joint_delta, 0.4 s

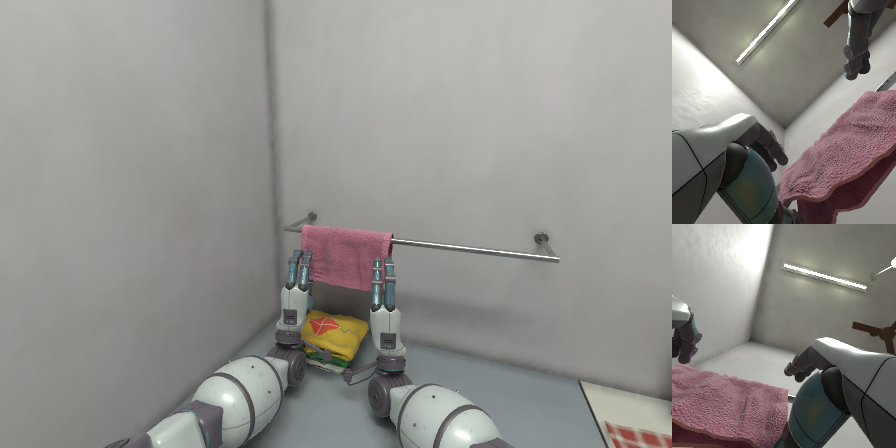R joints 92 6 -78 41 75 86 -28, 995 20 1062, 85 9 52, -52 -5 86, 119, tips 21 -14 152, 30 128 154, 5 130 154. L joints 90 18 -63 37 65 81 -14, 1040 214 1074, 86 -3 50, 50 -1 -86, 68, tips 22 -12 154, 30 -99 155, 6 -101 155. Torso joints 402. Base. Head 9 14. Camera 240 14 1403, 96 15 -25, 15 -99 0

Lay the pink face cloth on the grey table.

R500501500502500499499500t500500500i500501500m500500500 L504509478513522505492487t500494500i500508500m500509500 B500500500
